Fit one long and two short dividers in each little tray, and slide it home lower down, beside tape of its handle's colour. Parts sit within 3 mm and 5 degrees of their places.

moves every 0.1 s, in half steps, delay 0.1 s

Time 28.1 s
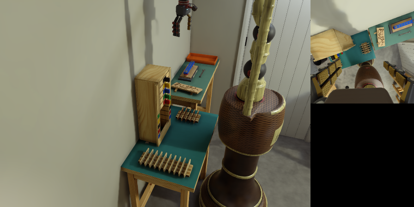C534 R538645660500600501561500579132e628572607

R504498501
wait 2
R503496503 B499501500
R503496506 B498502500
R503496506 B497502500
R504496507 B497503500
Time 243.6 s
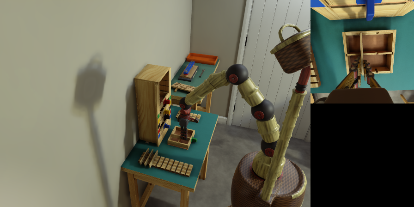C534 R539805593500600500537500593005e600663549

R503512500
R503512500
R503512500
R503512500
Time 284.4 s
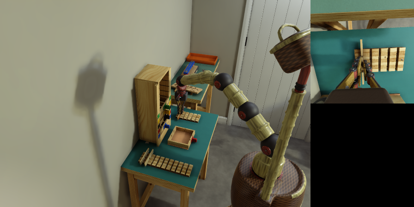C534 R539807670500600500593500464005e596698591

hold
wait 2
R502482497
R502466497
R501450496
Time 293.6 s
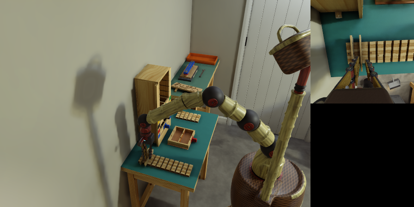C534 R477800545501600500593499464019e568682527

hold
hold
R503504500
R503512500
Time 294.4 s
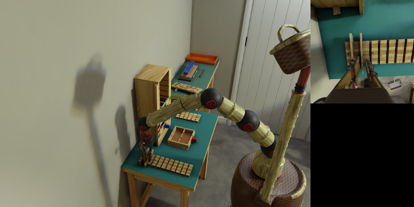C534 R476805544501600500593499464019e566684528

R503506500
hold
hold
hold
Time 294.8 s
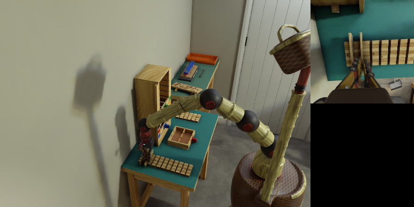C534 R476808544500600500593500464005e565686528

R503484500
R503468500
R504452501
R510446503500496500500
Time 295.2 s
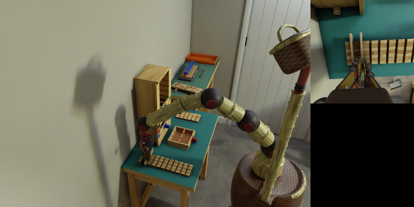C534 R476804544500600500593500464005e566684528

R530460507500484500500
R550480512500474500500
R563492516500468500500
R567494517500466500500
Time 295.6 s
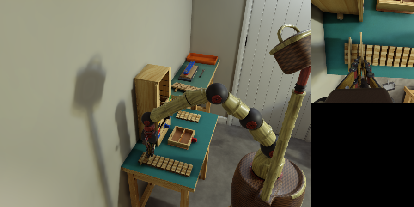C534 R484798546500600500597500477005e572677528

R569494518500464500500
R569496518498464499500
R566496519498464499500
R563498522501464498500
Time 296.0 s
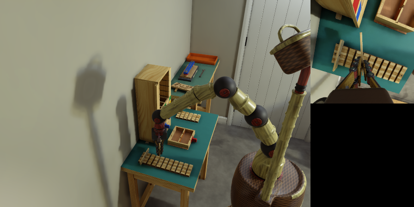C534 R498797550499600500600501504005e582670529

R560496527501464498500
R557496530500464500500
R557496534500466500500
R555498536500466500500
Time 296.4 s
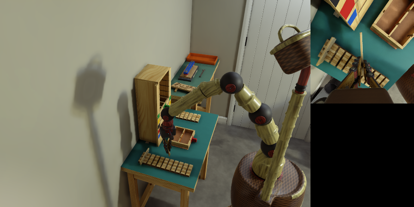C534 R511798556499600500595501532005e589664531

R552498541500464500500
R548498546501464498500
R543498549501464498500
R542500551500464500500
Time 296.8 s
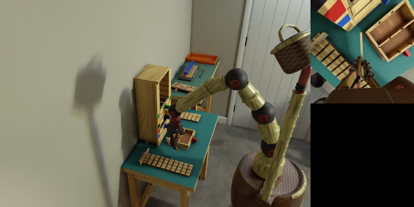C534 R522798566500600500583500556005e595661535

R541500555500464500500
R540498557500464500500
R537500557500464500500
R537500557501464498500
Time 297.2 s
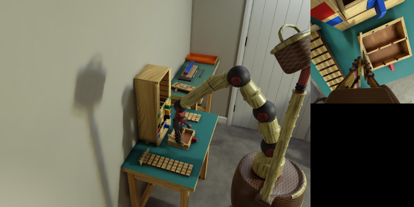C534 R530799578499600499565501576005e599661540

R538500556501464498500
R537500555502466501500
R530500544502474501500
R521498528500482500500
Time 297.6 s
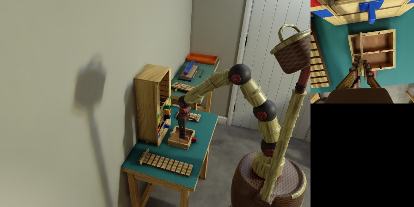C534 R538799590499600499543501590005e602661545

R510498513501490498500
hold
R503496500
hold
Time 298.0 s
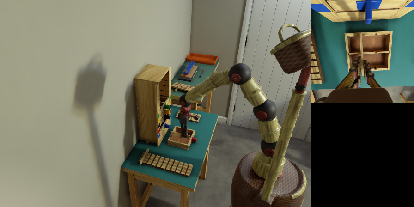C534 R539800593500600500537500593005e603661547

hold
hold
R502498501
R502502501
R502506501
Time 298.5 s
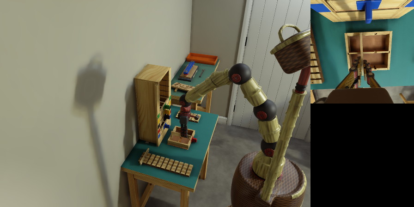C534 R539800593500600500537500593005e603661547

R503508500
R503508500
R503508500
R502506501
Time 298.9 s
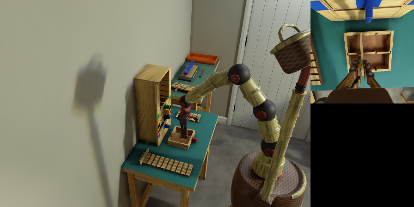C534 R539802593500600500537500593005e602662548

R502506501
R503508500
R503510500
R503510500
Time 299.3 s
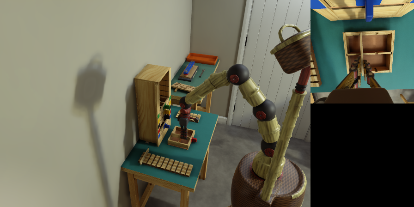C534 R539804593500600500537500593005e601663548

R503510500
R503512500
R503512500
R503512500
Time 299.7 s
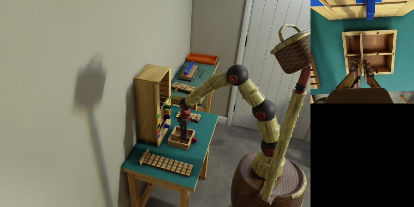C534 R539806593500600500537500593005e600664549

R503512500
R503512500
R503512500
R503510500
